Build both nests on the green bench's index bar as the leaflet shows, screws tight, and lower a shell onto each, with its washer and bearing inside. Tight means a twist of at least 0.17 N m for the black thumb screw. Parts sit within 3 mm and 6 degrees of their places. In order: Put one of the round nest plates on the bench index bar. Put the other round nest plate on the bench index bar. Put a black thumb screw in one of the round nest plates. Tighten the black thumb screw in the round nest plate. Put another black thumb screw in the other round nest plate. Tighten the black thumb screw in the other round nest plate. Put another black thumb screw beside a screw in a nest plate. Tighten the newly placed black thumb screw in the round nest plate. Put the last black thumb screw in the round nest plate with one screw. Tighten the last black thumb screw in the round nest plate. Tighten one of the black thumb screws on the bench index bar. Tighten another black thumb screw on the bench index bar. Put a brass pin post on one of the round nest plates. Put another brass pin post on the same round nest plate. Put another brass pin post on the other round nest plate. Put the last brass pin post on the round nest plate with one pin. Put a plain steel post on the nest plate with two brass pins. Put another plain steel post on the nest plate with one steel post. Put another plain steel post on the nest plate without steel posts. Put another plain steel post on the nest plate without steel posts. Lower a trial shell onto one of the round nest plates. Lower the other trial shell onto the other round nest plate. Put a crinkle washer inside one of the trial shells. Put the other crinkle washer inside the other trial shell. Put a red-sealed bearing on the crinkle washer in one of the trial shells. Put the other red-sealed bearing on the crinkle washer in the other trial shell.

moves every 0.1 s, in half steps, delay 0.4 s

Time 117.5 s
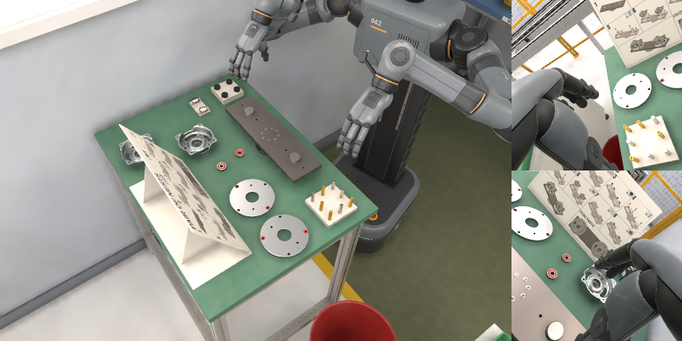C552 R493717528499600501434500425096t517487622i529606624m506607625r482607621e509734608 L560709446500600499566500575096t517513622i529394623m506393625r482393621e658698443

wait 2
Rr501490501
Rr504458495
Rr505437468
Rr504448448
Rr501475453
hold
Rr500500492
hold
R500496500 L500496500
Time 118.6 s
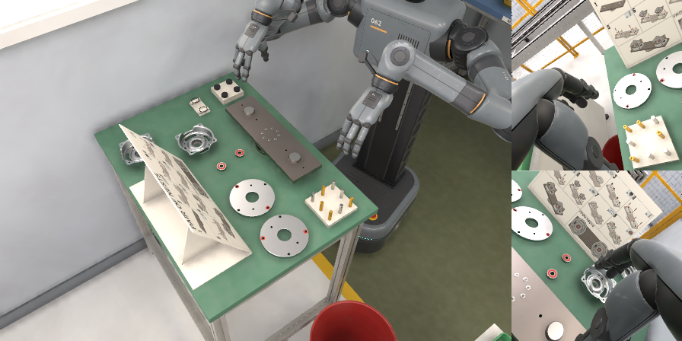C552 R493717528499600501434500425096t517487622i529606624m506607625r487544592e509734608 L560709446500600499566500575096t517513622i529394623m506393625r482393621e658698443

R500484500e500484500 L500484500e500484500
R500468500e502468502 L500468500e500468500
R502456500e500456500 L502456500e500456500
R502448502e497452495 L502448502e498454500
R500448500e497454495 L500448500e498454500
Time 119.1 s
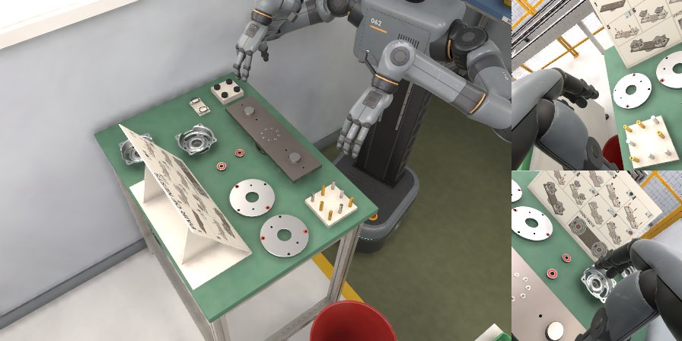C552 R493717528499600501434500425096t517487622i529606624m506607625r487540567e509734608 L560709446500600499566500575096t517513622i529394623m506393625r482393621e658698443

R500454500e498454498 L500454500e498454500
R500460500e500458502 L500460500e500458500
R500460500e500460500 L500460500e500460500
R500458500e500460500 L500458500e500460500
R500458500e500460500 L500458500e500458500
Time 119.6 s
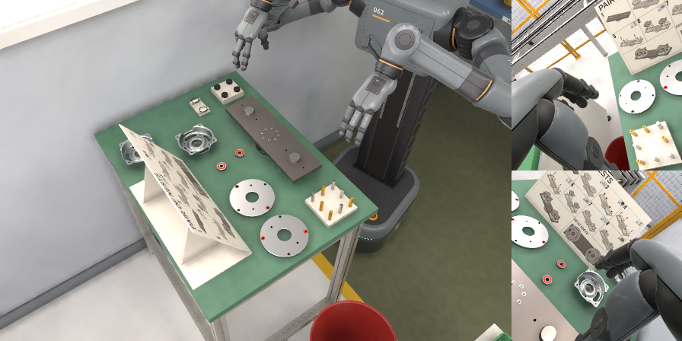C552 R493704528499600500434500425096t517487622i529606624m506607625r487540567e508723607 L560697446500600499566501575096t517513622i529394623m506393625r482393621e657687443

R500460500e502460502 L500462500e500460500
R500468500e505464507 L500468500e504462501
R502482500e507478507 L502482502e504474501
hold
R500500500
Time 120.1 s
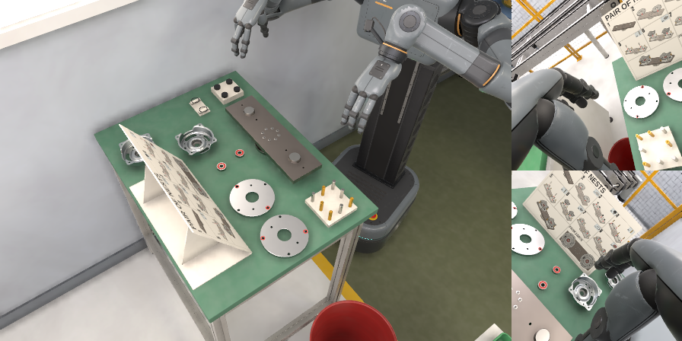C552 R493693527499600501434500425096t517487622i529606624m506607625r487540567e508711607 L560685446500600499566501575096t517513622i529394623m506393625r482393621e657676443

hold
hold
hold
L500498500 B501500502
B502500510
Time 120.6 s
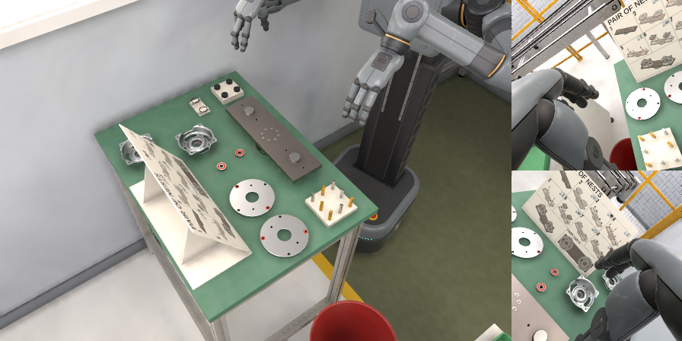C552 R493689528499600501434500425096t517487622i529606623m506607625r487540567e509706608 L560681446500600499566500575096t517513622i529394623m506393625r482393621e658670443

B505500521
B508500534
R501500494 L503502494 B510500544
B512501553
R503498496 B515501560
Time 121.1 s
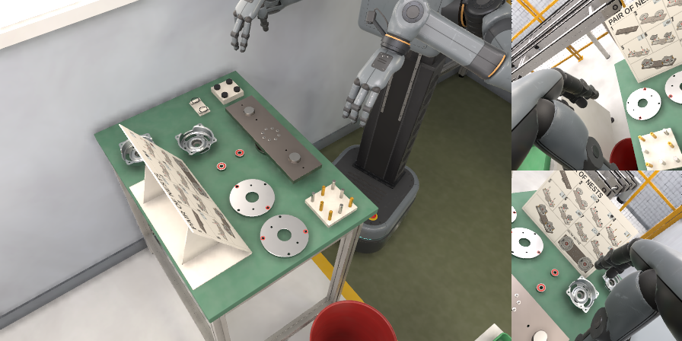C552 R493689526499600500435500424096t517487622i529606623m506607625r487540567e509706607 L561681445500600499565501576096t517513622i529394623m506393625r482393621e658670443

L504498501 B517501567
B517501572
B518501576
R504498499 B519502578
B520502581
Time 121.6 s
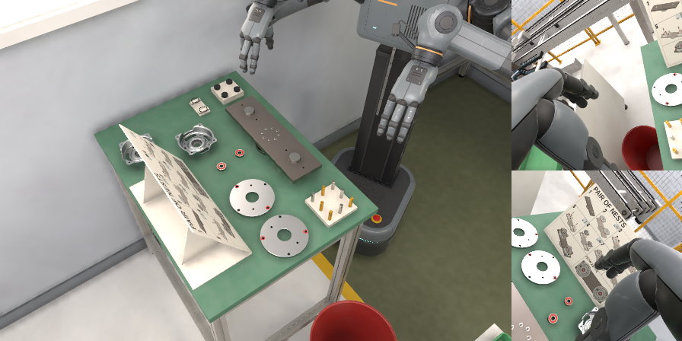C552 R499689499499600500449500414096t517487622i529606623m506607625r487540567e500706581 L579681431500600499551501586096t517513622i529394623m506393625r482393621e676670446

R502500498 L502500498 B519502579
B518502575
B517501571
B516501566
B515501561
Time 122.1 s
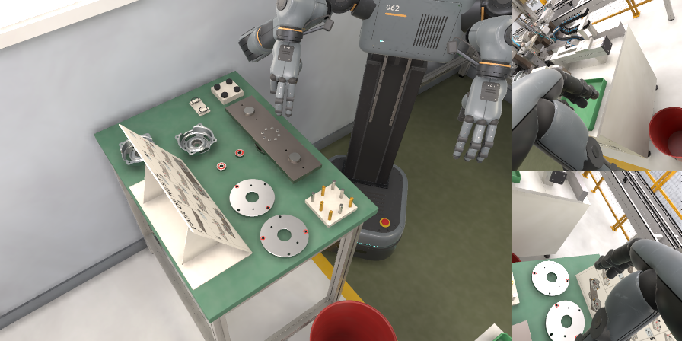C552 R518689458499600500475500403096t517487622i529606623m506607625r487540567e496706537 L615681415501600499525500597096t517513622i529394623m506393625r482393621e703670457

B513501552
R498500502 B511501543
L498500502 B508501532
B505501522
R497498506 L495498503 B502501511
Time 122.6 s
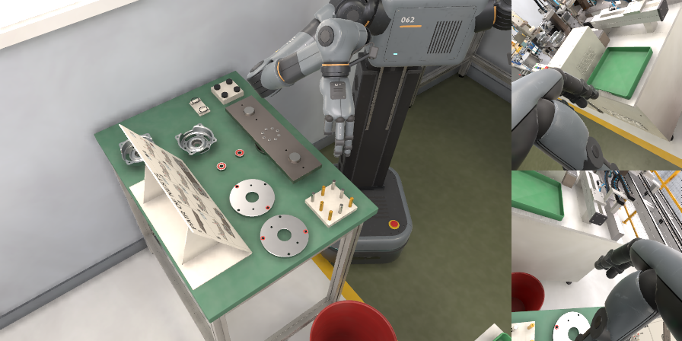C552 R546689426499600500501500400096t517487622i529606623m506607625r487540567e504706497 L650681410501600500499500600096t517513622i529394623m506393625r482393621e725670474

R495498505 L494498501 B501501500
B502500490
B504500479
B506500469
L498500498 B508500458
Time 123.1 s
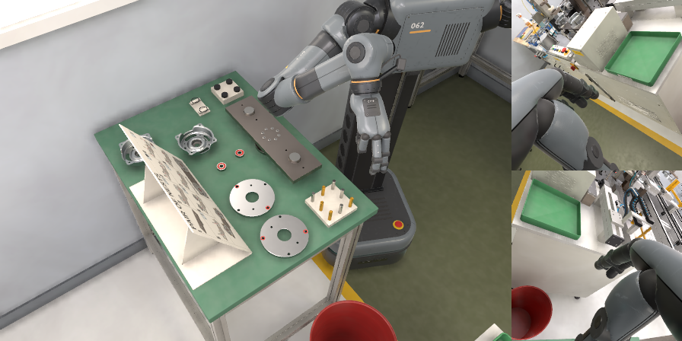C552 R560689415499600500512500401096t517487622i529606623m506607625r487540567e510706481 L665681411501600500488500599096t517513622i529394623m506393625r482393621e732670482

R496500499 B510500450
L496498499 B512500442
B513500435
R498502500 B514499428
L498500500 B515499423
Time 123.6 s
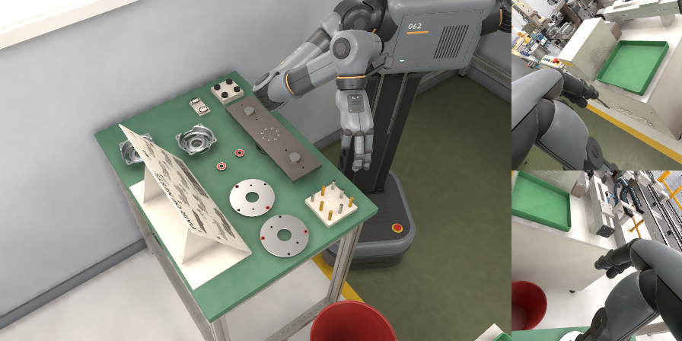C552 R549689418499600500504500400096t517487622i529606623m506607625r487540567e506706488 L654681405501600500496501600096t517513622i529394623m506393625r482393621e726670470

R498500502 L498500502 B516499419
B517499418
B517499416
B517499415
B517499417
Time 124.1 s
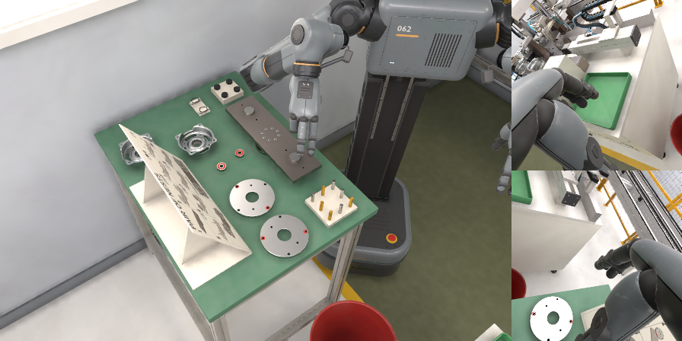C552 R522689431499600500480500402096t517487622i529606623m506607625r487540567e496706509 L620681393500600499520500598096t517513622i529394623m506393625r482393621e706670438

L500498502 B516499419
B515499423
B514499429
B513499437
B512499444
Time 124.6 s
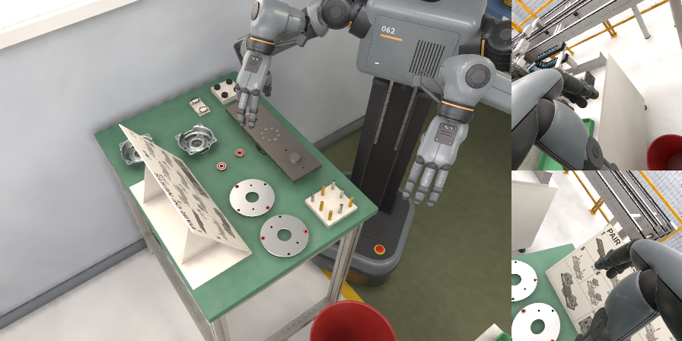C552 R493689455499600501452500412096t517487622i529606623m506607625r487540567e492707537 L576681389500600499548500588096t517513622i529394623m506393625r482393621e671670407

R502498498 B510499453
L502500498 B508500463
B506500473
R504498499 B504500483
L506500499 B501500492
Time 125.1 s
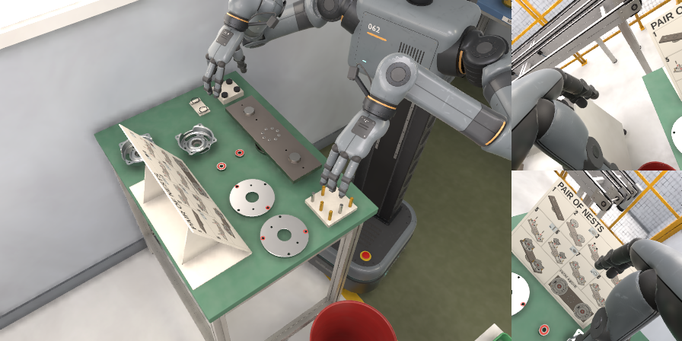C552 R475689482499600501432500427096t517487622i529606623m506607625r487540567e495707561 L539681397500600499568500573096t517513622i529394623m506393625r482393621e637670391

hold
hold
hold
hold
L498500500
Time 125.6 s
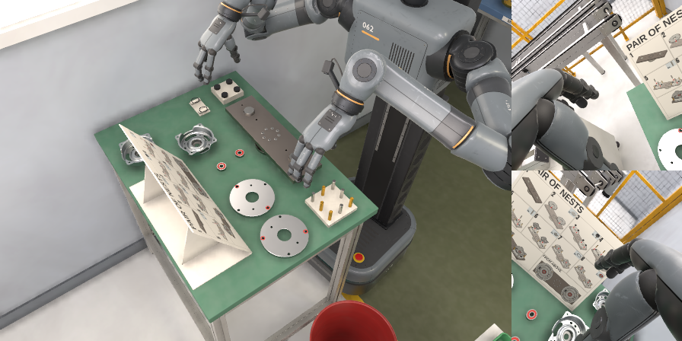C552 R471689492500600501425500434096t517487622i529606623m506607625r487540567e498706569 L526681402500600499575500566096t517513622i529394623m506393625r482393621e623670387

hold
hold
hold
R498498498
R495496493497502504500
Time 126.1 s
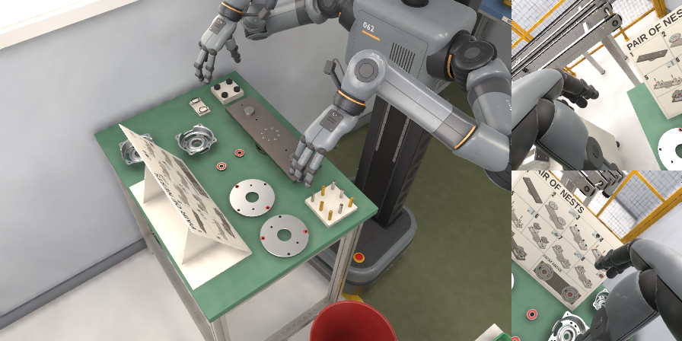C552 R471689492499600501425500434096t517487622i529606623m506607625r487540567e497706569 L527681402500600499575500566096t517513622i529394623m506393625r482393621e624670387

R490492484495506507500e494488503
R485486476493510509500e489476507
R478480469490512513500e487470506
R473476464487514518500e487464508
R468472457483514522500e486458512
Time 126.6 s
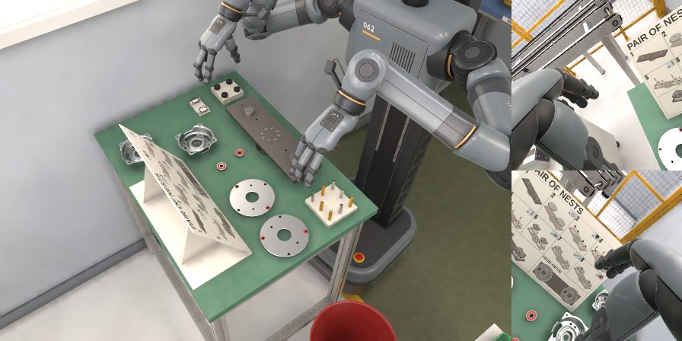C552 R471688491498600500425499434096t517487622i529606623m506607625r487540567e497706569 L527681402500600499575501566096t517513622i529394623m506393625r482393621e624670387

R464466453480514526500e484450512
R460460450478514531500e486446516
R458456450475510535500e489438519
R458452452473506537500e494430525
R462452454472502539500e499426524
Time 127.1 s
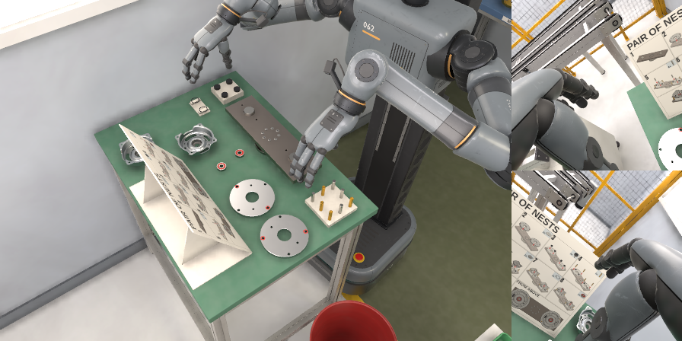C552 R464683482484598491419482444096t517487622i529606623m506607625r487540567e493697571 L527681402500600499575501566096t517513622i529394623m506393625r482393621e624670387

R463454461474498539500e504420527
R466460467478490539500e512420532
R471468476483482538500e522422533
R479486479491474533500e526424534
R487508478503464525500e523444523
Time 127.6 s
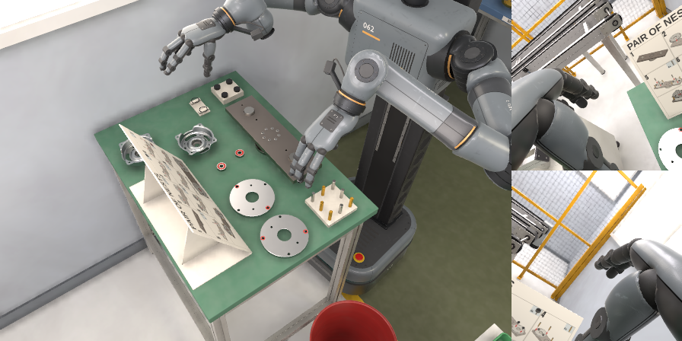C552 R451670468453584473427446459096t517487622i529606623m506607625r487540567e491679575 L527681402500600499575501566096t517513622i529394623m506393625r482393621e624670387

R500526470514456518500e514466512
R514544459522450515500e504482501
R524556457528444514500e497490492
R531564462531444512500e493498491
R538570473533444511500e491502489
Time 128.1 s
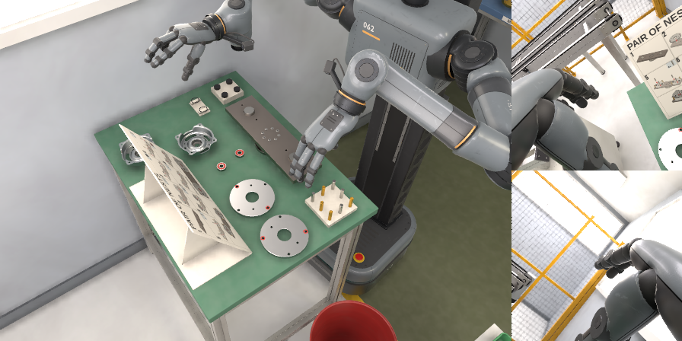C552 R444663460437563454456423454096t517487622i529606623m506607625r487540567e495659583 L527681402500600499575501566096t517513622i529394623m506393625r482393621e624670387

R542578486535442511500
R542582500535442509500e490500484
R541584514535444507500e490500484
R539588528538446505500
R537582539538448503500
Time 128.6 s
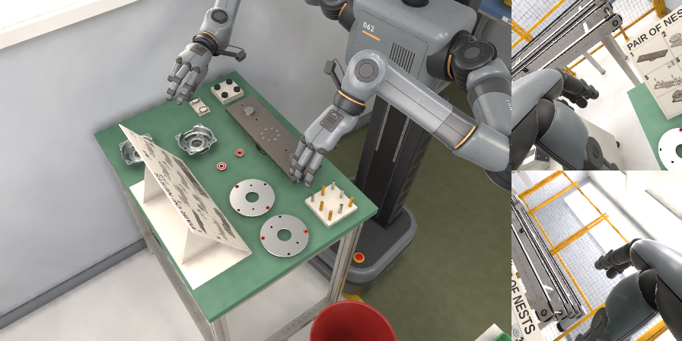C552 R451679450454570445496437423096t517487622i529606623m506607625r487540567e494657581 L527681402500600499575501566096t517513622i529394623m506393625r482393621e624670387

R534578549538452501500
R530572559536454499500e494494487
R526564564535458497500e494490485
R519554567535460497500e494490485
R515548569533464494500e494494487
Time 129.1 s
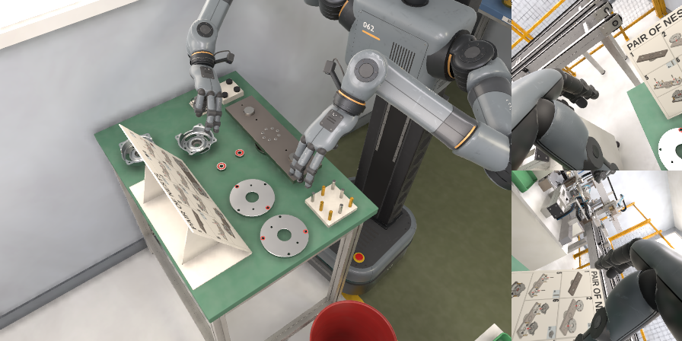C552 R462702455475585453542466416096t517487622i529606623m506607625r487540567e492657578 L527681402500600499575501566096t517513622i529394623m506393625r482393621e624670387

R513538566531468494500e494498487
R512530562527472494500e495496489
R508522558525476493500e495496489
R505516549521480495500e495496489
R504512541517484494500
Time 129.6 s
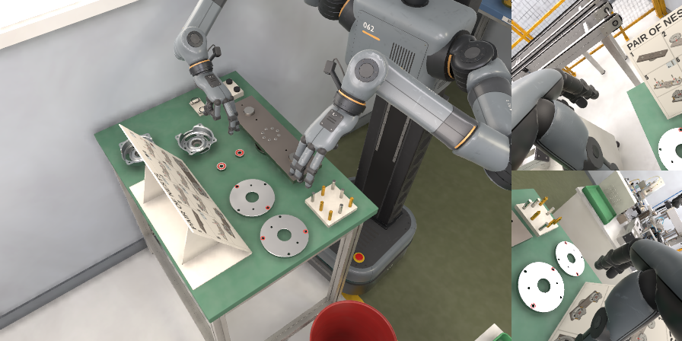C552 R469719473490597476571490430096t517487622i529606623m506607625r487540567e491655574 L527681402500600499575501566096t517513622i529394623m506393625r482393621e624670387

R502508531513488496500
R501504522510492497500
R500502512506496499500
hold
hold
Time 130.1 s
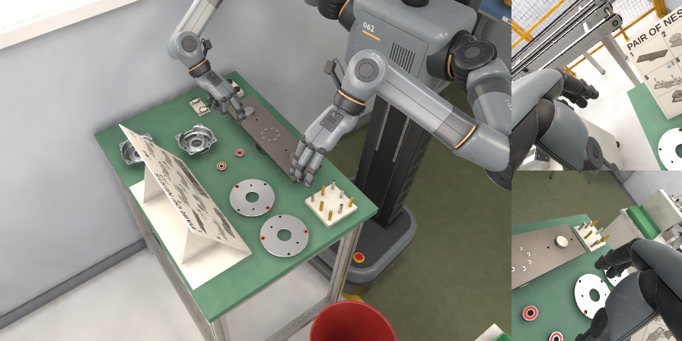C552 R471725488498600495584499445096t517487622i529606623m506607625r487540567e490654573 L527681402500600499575501566096t517513622i529394623m506393625r482393621e624670387

R503500496t500501500 L504500499500502500500
R511502477t500506502i499494501m500494500 L520502489500508500500
R522506455500502500500t500511502i499489501m500488500 L541508477500518500500
R534520432500504500500t500514502i499489501m500488500 L563524464500534500500
R540536417500504500500t500511500i499488500m500488500 L577538456502546500500
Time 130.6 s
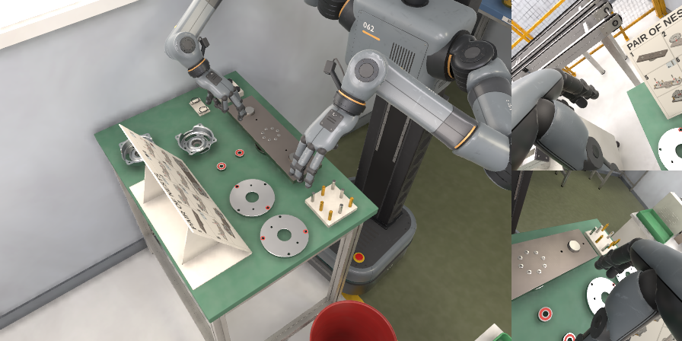C552 R471726492500600500586500448096t517487622i529606623m506607625r487540567e490654572 L527681402500600499575500566096t517513622i529394623m506393625r482393621e624670387

R542546413500504500500t500508499i500495500m500495500e476518436 L583546455502556500500
R540548415500506502500t500502499i500496500m500495500e480518437 L583550457500564500500
R538546416500508502500t500502500m500498500 L578548458500568500500
R538548416498508502500t500508500i500495500m500494500r500500498 L576546458500570500500e568508536
R538550414498506502500t500503500i500499500m500499500r500500499 L577548456500572500500e541536524
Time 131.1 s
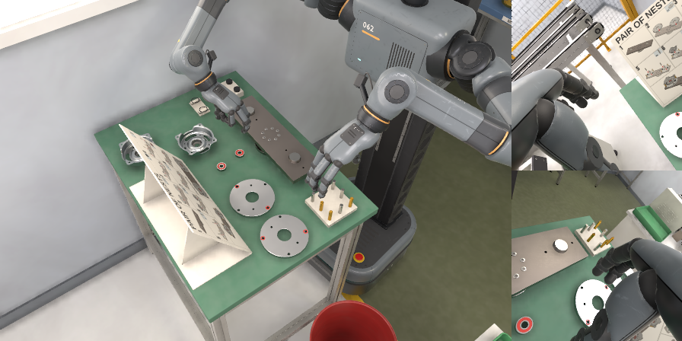C552 R477731478500600500585500447076t517501624i528593625m506594625r487540567e486657564 L539686395500600499588500547096t517513622i529394623m506393625r482393621e644671389

R538550412500506502500t500499500m500499500r500500501 L581552455500572498500
R538550412500508502500i500501500m500501500r500500501 L581552455502570498500
R538548414498508502500 L581550455502566498500
R538548416498506502500t500499500 L578552458500558498500
R538548416498506502500 L574554464500550498500
